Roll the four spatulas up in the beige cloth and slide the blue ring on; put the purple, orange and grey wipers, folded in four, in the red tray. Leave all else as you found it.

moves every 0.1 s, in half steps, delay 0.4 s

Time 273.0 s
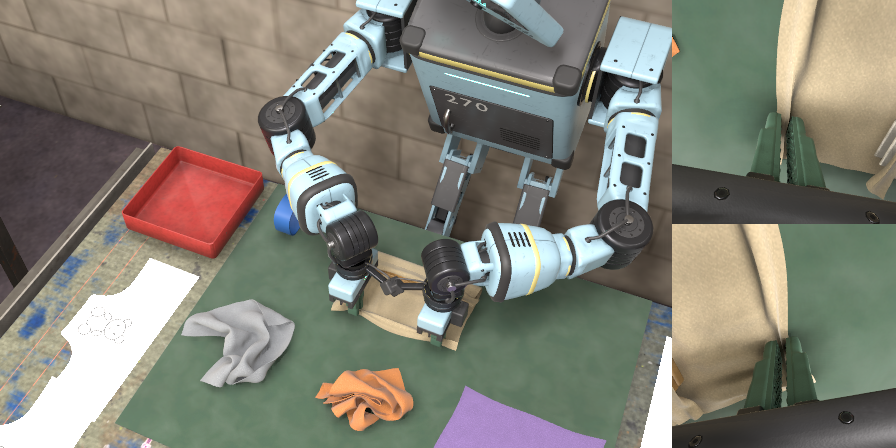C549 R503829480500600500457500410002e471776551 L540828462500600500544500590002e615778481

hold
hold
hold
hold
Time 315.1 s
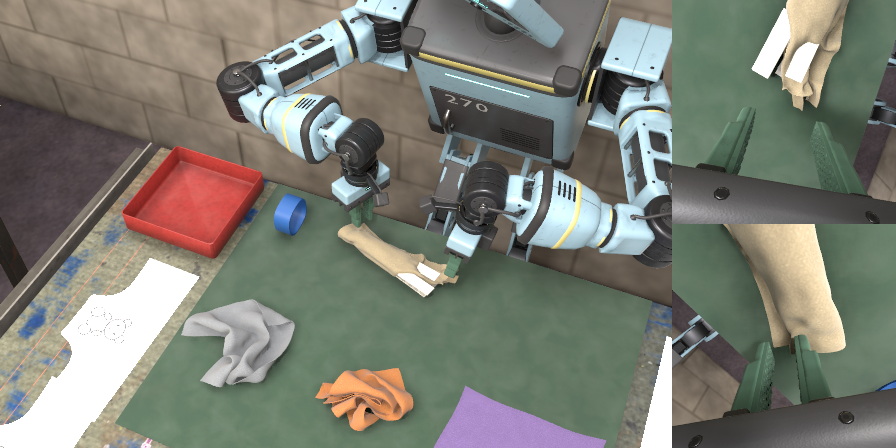C549 R506822530500600500424501435020e448778580 L548806490484598508544500590050e632772478

R500510500
R500510500
R500508500
hold
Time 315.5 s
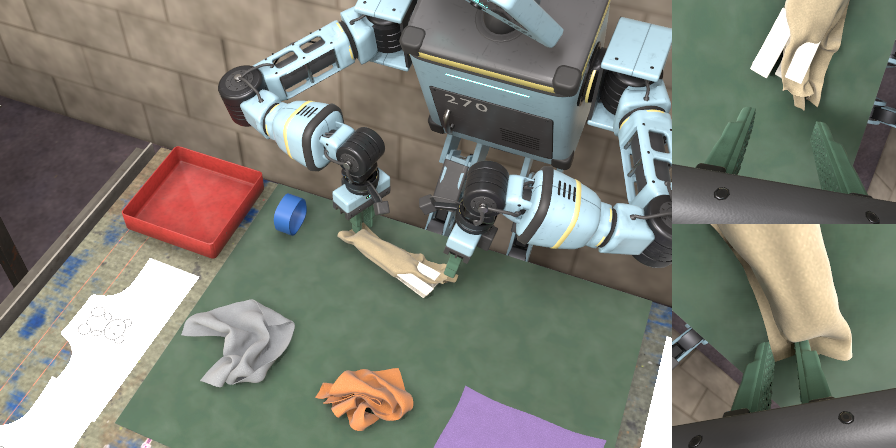C549 R507828530500600501424500435020e448780580 L548806490484598508544500590050e632772478

L500500500
hold
hold
R500506500501500499497
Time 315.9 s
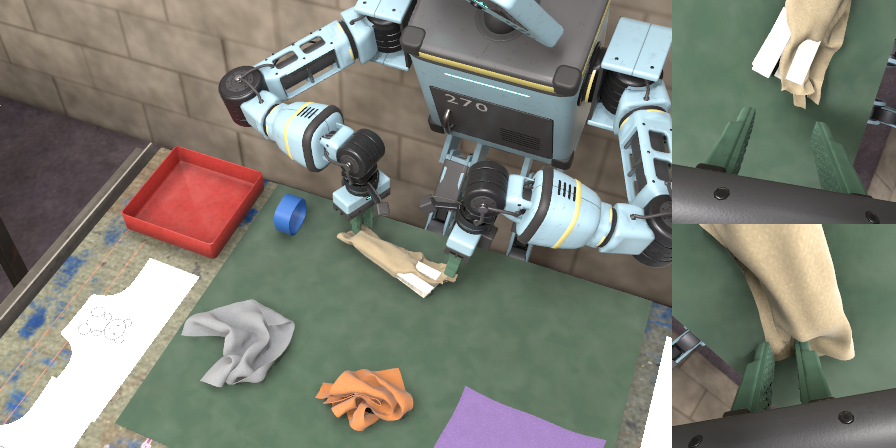C549 R507829530500600500424500435020e448781581 L548806490484598508544500590050e632772478

hold
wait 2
R501506501500500500496
hold
hold
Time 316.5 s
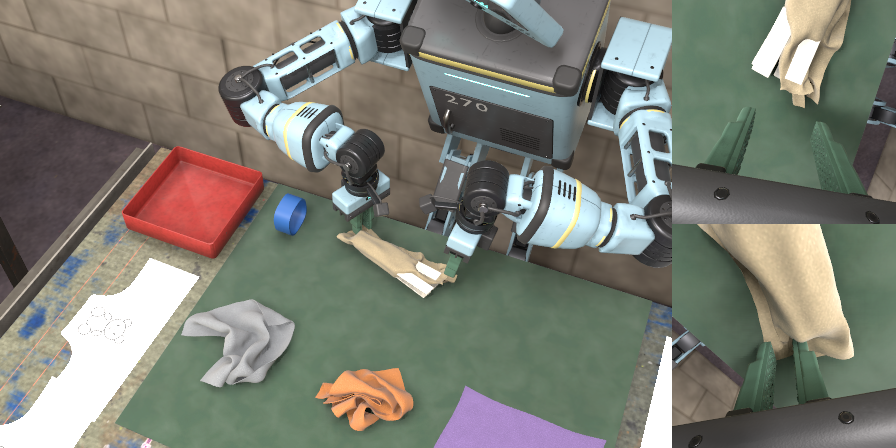C549 R507829530500600500424500435017e448781581 L548806490484598508544500590050e632772478

hold
R501504501501500499497
hold
hold
